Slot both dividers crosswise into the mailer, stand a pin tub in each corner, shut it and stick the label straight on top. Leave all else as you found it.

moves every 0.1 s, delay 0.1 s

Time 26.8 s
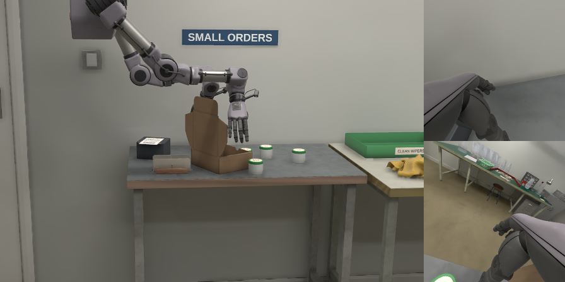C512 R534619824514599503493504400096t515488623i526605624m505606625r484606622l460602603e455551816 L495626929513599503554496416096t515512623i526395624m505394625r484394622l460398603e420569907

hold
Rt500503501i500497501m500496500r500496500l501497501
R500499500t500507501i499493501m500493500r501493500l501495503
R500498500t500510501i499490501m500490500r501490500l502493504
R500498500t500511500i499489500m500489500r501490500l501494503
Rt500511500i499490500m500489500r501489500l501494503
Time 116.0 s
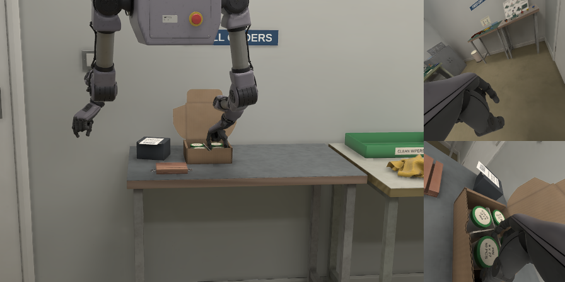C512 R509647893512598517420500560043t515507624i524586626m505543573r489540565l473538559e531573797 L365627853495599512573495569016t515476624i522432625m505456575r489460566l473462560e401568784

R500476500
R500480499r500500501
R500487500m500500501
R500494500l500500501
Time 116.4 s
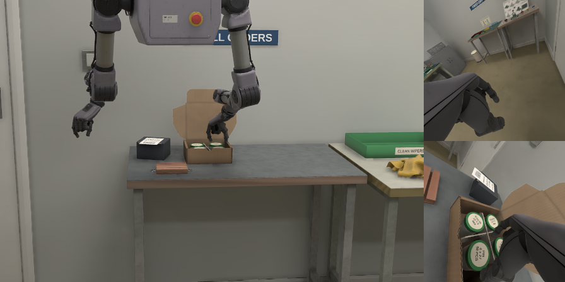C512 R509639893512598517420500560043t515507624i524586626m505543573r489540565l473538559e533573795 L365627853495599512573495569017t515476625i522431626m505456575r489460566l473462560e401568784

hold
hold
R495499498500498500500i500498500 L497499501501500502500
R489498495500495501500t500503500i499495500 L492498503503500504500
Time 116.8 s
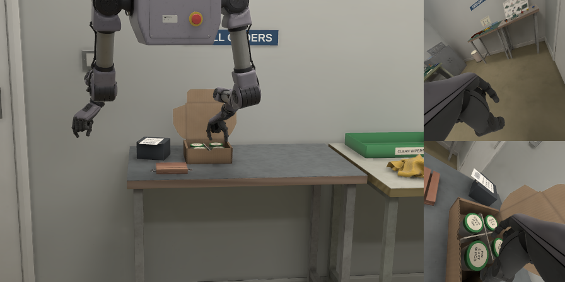C512 R509638893512598517420500560043t515507624i524586626m505543574r489540566l473538560e533573794 L365626853494599512573496569017t515476625i522431626m505456575r489460566l473462560e401568784

R480496489500490502500t500507500i499492500 L485497505507501507500
R475493485500486502500t500510500i499490500 L479495508510501511500
R476493483501486502500t500509500i499489500 L472491510513501515500
R481493484501488503500t500509500i499488500 L468487514516502518500
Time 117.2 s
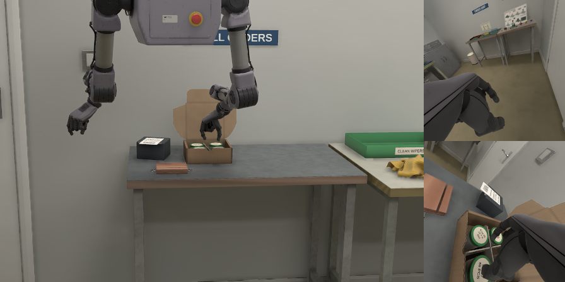C512 R500635888507598519411498546031t515514625i523576626m505543574r489540566l473538560e531574792 L357624857482595524574497567017t515476625i522431626m505456575r489460566l473462560e400569782

R482494479501487504500t500508500i499495500 L468483514518504518500
R480494472502484505500t500509500i499495500 L470479515519506519500
R477497462501482507500t501501499i500496499 L472475515519507519500
R475500455499482509500t501505499i499490498m500500498r500501499l500500498 L476472516519508518500
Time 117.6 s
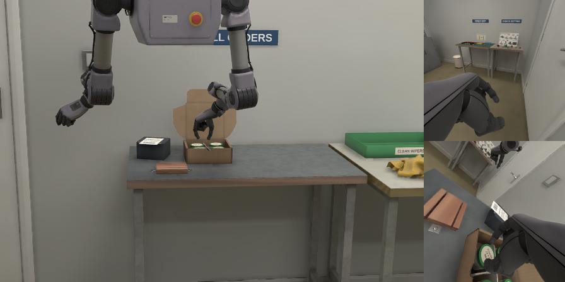C512 R490633877497597522404491525017t515524625i522568626m505543574r489540566l473538560e530574786 L342616864460577549579501562017t515476625i522431626m505456575r489460566l473462560e399571777

R475502453498483510500t500501500i500499500m500501500r500501500l500499500 L481470515518509517500
R474504451497484511500t500501500i500501500 L485469515518511517500
R475505452497485512500t500506499i500496499m500500499r500500499l500500499 L491467514518513516500
R474504453496486513500t500501500i500502500m500500501r500500501l500501500 L496466514518515515500
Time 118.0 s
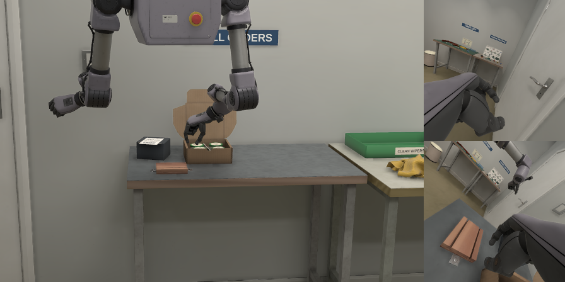C512 R479634856477596516403477501014t515526624i522564625m505544574r489541566l473537559e530573776 L334601872453549573586507550017t515476625i522431626m505456575r489460566l473462560e397572771

R472503453496488514500t500503500i500498500m500499500r500499500 L501466513517516514500
R471502454496489514500t499499501i500505501m500500501r500500501l500500501 L506468512514517513500
R471499455496489515500t500499501 L509474509512516511500
R470497457496490516500 L511479507509514508500
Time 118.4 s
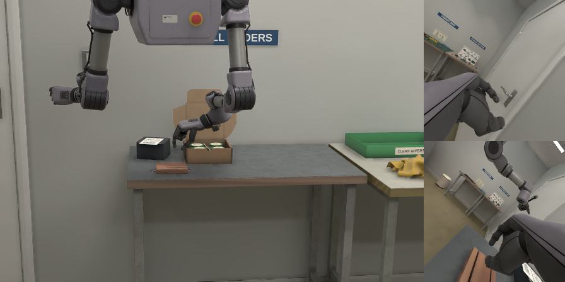C512 R465634835456590506411457485011t515528624i522564625m505543574r489540566l473538559e527572767 L336586878467521592594516530017t515476625i522431626m505456575r489460566l473462560e396573764

R472495462497492515500 L510484505506511506500
R474494467498493514500 L510487503506510505500
R482495477498495510500 L512488503505511505500
R489496486499497507500 L514488503504512505500
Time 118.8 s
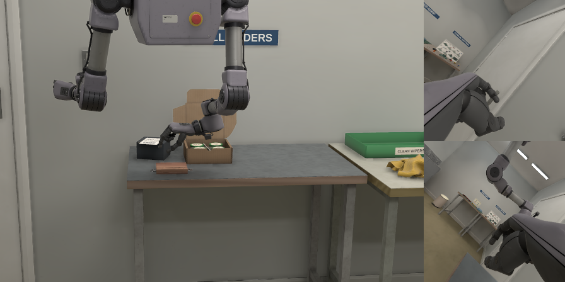C512 R453631819438578497424439477013t515527625i522566625m505544574r489540566l473538559e521571761 L341578881482510598596522515017t515476625i522431626m505456575r489460566l473462560e395573760

R495498494 L511490503504510504500
L506494501503506502500
L503497501501503501500
hold
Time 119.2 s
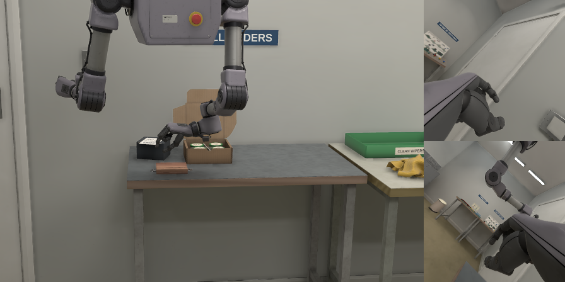C512 R451630816434575495428435476013t515527625i522566625m505544574r489540566l473538559e519571760 L346574882494505600596526504017t515476625i522431626m505456575r489460566l473462560e395573757

L500500500
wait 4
L499500500
hold
hold
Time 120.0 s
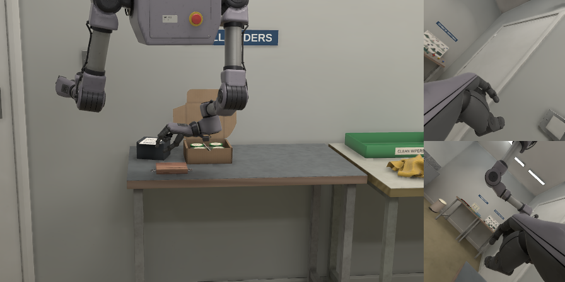C512 R451630816434575495427435476013t515527625i522566625m505544574r489540566l473538559e519571760 L345574882495505600596527504017t515476625i522431626m505456575r489460566l473462560e394573757

hold
L501499500
L504497500501503501500
L509495500502507503500
L517492500502512504500
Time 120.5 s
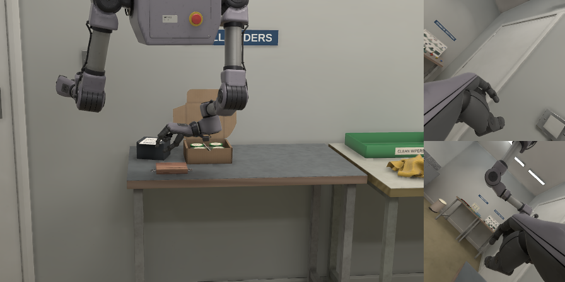C512 R451630816434575495427435476013t515527625i522566625m505544574r489540566l473538559e519571760 L347573882498504600596528501017t515476625i522431626m505456575r489460566l473462560e394573757

L525490500502518505500
L532491498501523506500
L539495494499526506500
L545500488496529506500e497498481
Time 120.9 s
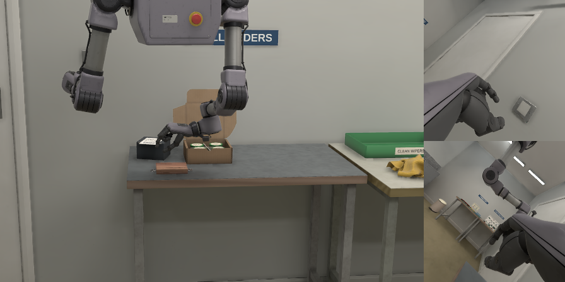C512 R451630816434575495427435476013t515527625i522566625m505544574r489540566l473538559e519571760 L360570881526503597590535475017t515476625i522431626m505456575r489460566l473462560e393573752

L548506483492531505500
R500500500 L547513478487531504500
L545519471483530504500
L539524466480527504500
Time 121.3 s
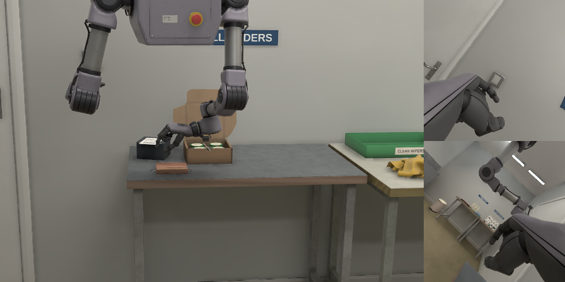C512 R451630816434575495427435476013t515527625i522566625m505544574r489540566l473538559e519571760 L382574872565519574567534433017t515476625i522431626m505456575r489460566l473462560e392572744

L532527463479523504500
L524526463478519504500
L518524465479516504500
L512519470482512504500
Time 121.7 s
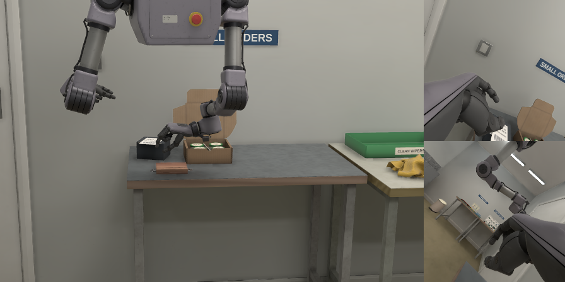C512 R451630816434575495427435476013t515527625i522566625m505544574r489540566l473538559e519571760 L396586855581541541540511409017t515476625i522431626m505456575r489460566l473462560e390570735

L507514477487508503500
L503508486492504502500
L501504494496502501500
hold
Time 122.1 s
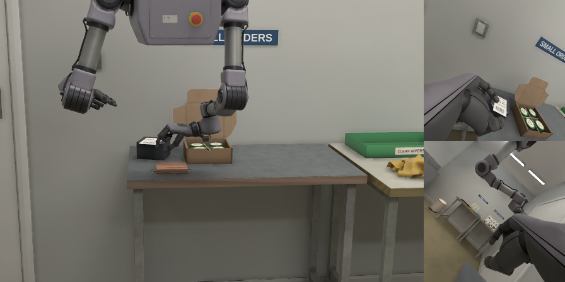C512 R451630816434575495427435476013t515527625i522566625m505544574r489540566l473538559e519571760 L398592846583550525531496405017t515476625i522431626m505456575r489460566l473462560e389569732

hold
hold
B501500500
B505495498
B512488495
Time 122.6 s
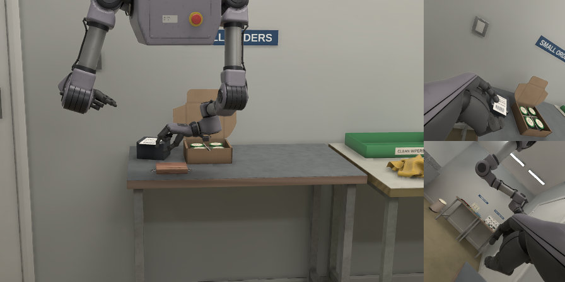C512 R451631817434575495427435476013t515527625i522566625m505544574r489540566l473538559e519571761 L399592847583550524530496405017t515476625i522431626m505456575r489460566l473462560e389569733

B519480492
B527472490
B533466487
B538460485
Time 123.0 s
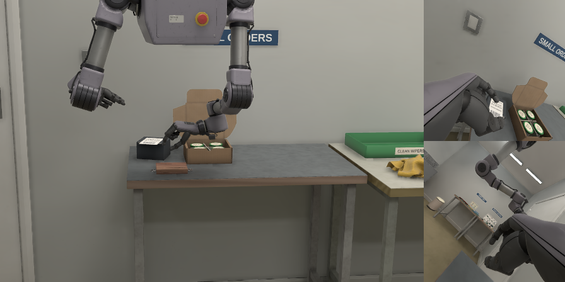C512 R459631828434575497427435478013t515527625i522566625m505544574r489540566l473538559e524571769 L407592859584550522528496404017t515476625i522431626m505456575r489460566l473462560e393569743

B542456483
B543454483
B545452482
B545452482
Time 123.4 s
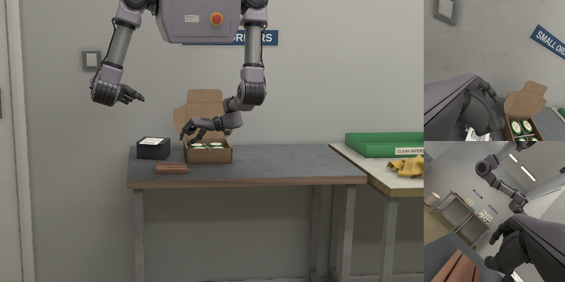C512 R476631853434575500426435482013t515527625i522566625m505544574r489540566l473538559e538571789 L426592886585550518523496403017t515476625i522431626m505456575r489460566l473462560e405569770

B543454483
B542456483
B537461485
B534465486
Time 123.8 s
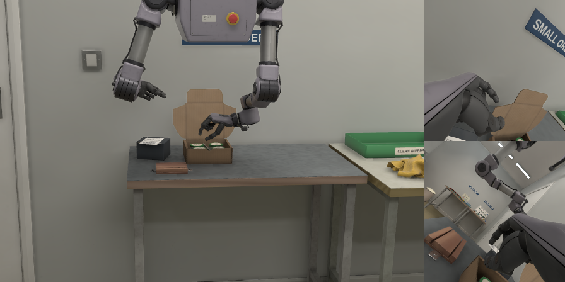C512 R495630876434575504425435486013t515527625i522566625m505544574r489540566l473538559e553571810 L447592913586550513517496402017t515476625i522431626m505456575r489460566l473462560e420569798

B527471489
B521478491
B514486494
B507493498
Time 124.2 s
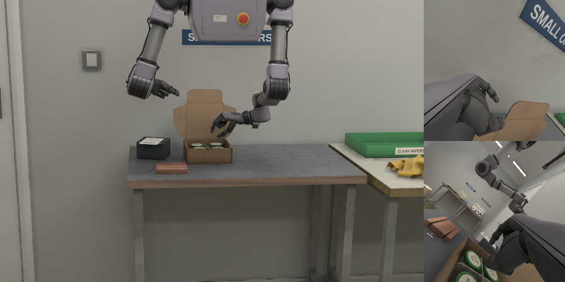C512 R507630890435575506424436488013t515527625i522566625m505544574r489540566l473538559e564571823 L460592928586550510514496401017t515476625i522431626m505456575r489460566l473462560e431569816

hold
hold
hold
hold
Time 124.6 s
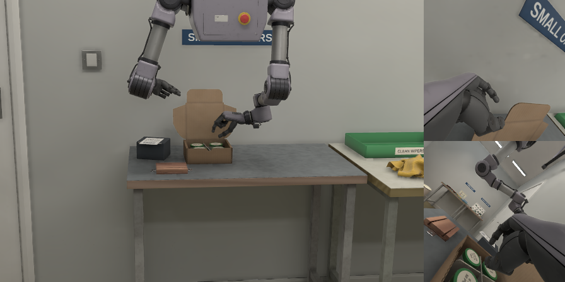C512 R507631891435575506425435488013t515527625i522566625m505544574r489540566l473538559e565571825 L460592929586550510514496401017t515476625i522431626m505456575r489460566l473462560e432569818

R500505500 L507500502t500498500
R499511500 L514500503t500496500i500502500
R499517502 L522500505500499500500t501490498i500508498m500500498r500500499l500500499
R498522502 L525500505t500499500i500501500m500500499r500499500
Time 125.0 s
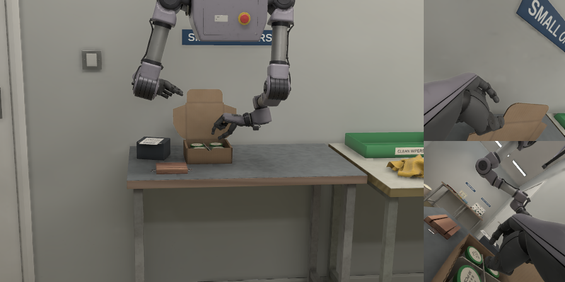C512 R507634891435575506425435488013t515527625i522566625m505544574r489540566l473538559e565571826 L464592930586550510514496401014t515473625i522432626m505456575r489460566l473462560e436571819

R498521501500499500500 L523500503i500500501r500500501
R499517500 L516500502i500497501m500500501r500500501
R499513500 L508500501l500500501
R500510499 Lt500501500
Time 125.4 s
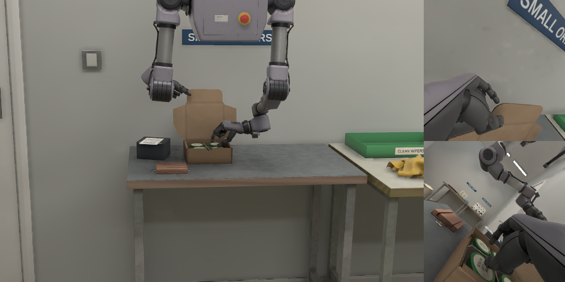C512 R506642891434575505425435488013t515527625i522566625m505544574r489540566l473538559e565573832 L473592931586550511515496401013t515473625i522433626m505456574r489460567l473462559e451574821

R500506500
hold
Rt500493501
R499502499t499492501
Rt499491501 Lt500498500i500501500
Rt499490502 Lt500494500i499505500
Rt499489502
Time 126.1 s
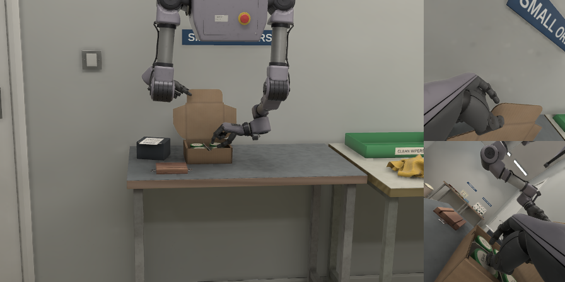C512 R507644892435575506425435488008t515533623i522566625m505544574r489540566l473538559e565573833 L473592931586550511515496401013t515473624i522433626m505456574r489460567l473462560e452574821

Rt499488502 Lt500495500i499505500
R499502499t499487502 Lt500495500i499505500
Rt499486502 Lt500496500i499505500
Rt499485503 Lt500495500i499505500
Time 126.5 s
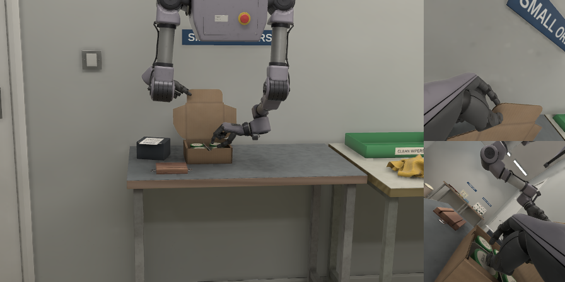C512 R506644891434575506425435488009t515532623i522566625m505544574r489540566l473538559e565573833 L473592931586550511515496401003t515466625i522440626m505456574r489460567l473462560e452574821

Lt500495500i499506500
Rt499484503 Lt500495500i499506500
Rt499483503 Lt500495500i499506500
Lt501492497i499509496r500500499l500500499
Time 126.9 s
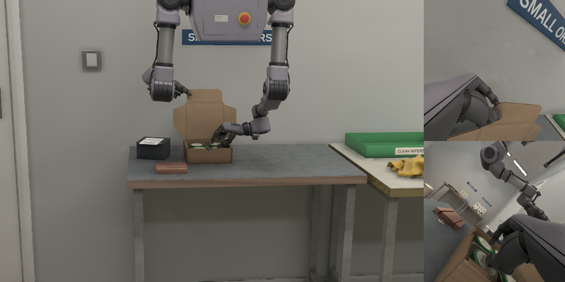C512 R506644891434575506425435488009t515531623i522566625m505544574r489540566l473538559e565573833 L473592931586550511515496401000t515462625i521445626m505456574r489460567l473462560e452574821

Rt499482502 Lt503477489i498523487m500500497r500500497l500500498
Rt499481502 Lt505464479i497535476l500500497
Lt506461477i497536474m500500497r500500497
Rt499480502 Lm500500497r500500497l500500497
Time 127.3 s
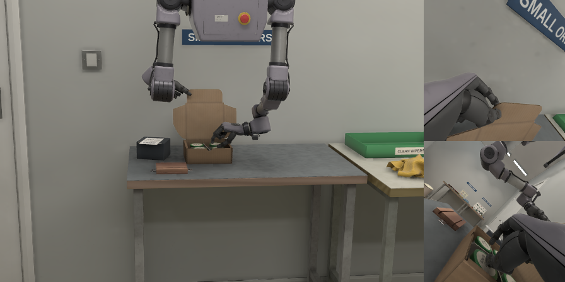C512 R506643892434575506425435488009t515531624i522566625m505544574r489540566l473538559e565573833 L474592931586550511515496401000t515460624i521448625m505456572r489460564l473462558e452574821

Rt499479502 Lm500500497r500500497
Lm500500497r500500497l500500498
Rt499478502 Lm500500497r500500497l500500498
Rt499478502 L499500499
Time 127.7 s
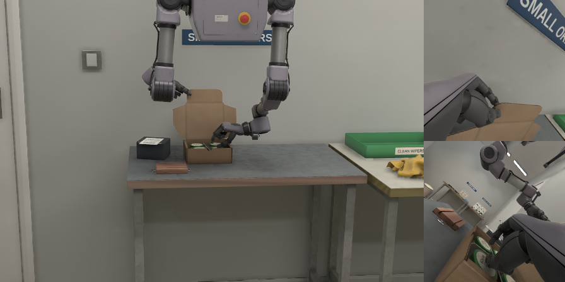C512 R506643892434575506425435488010t515530624i522566625m505544574r489540566l473538559e565573833 L474592931586550511515495401000t514459624i521448625m505456569r489460561l473462555e452574821

Rt499477502 L500500495502502500500m500500497r500499497l500499498
Rt499476502 L501499490504503500500
Rt498476502 L501499484507504501500m500500497l500499498
L502500480509505501500m500499498r500499499
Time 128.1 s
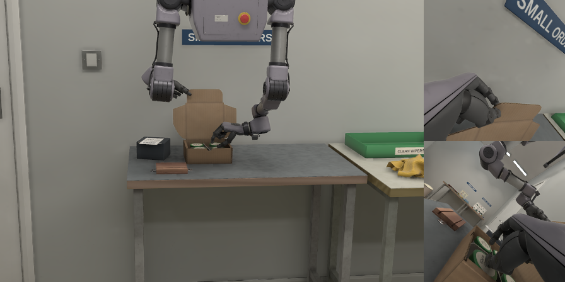C512 R506643892434575506425435488010t516530624i522566625m505544574r489540566l473538559e565573833 L474592929586550511513498401000t514459624i521448625m505456565r488459557l473462553e451573819

Rt498475501 L501501483511507501500
L501502487513508502500i497536475m500499499r500499499l500499499
Rt498475501 L501503492515509502500
Rt498475501 L501503494516510502500
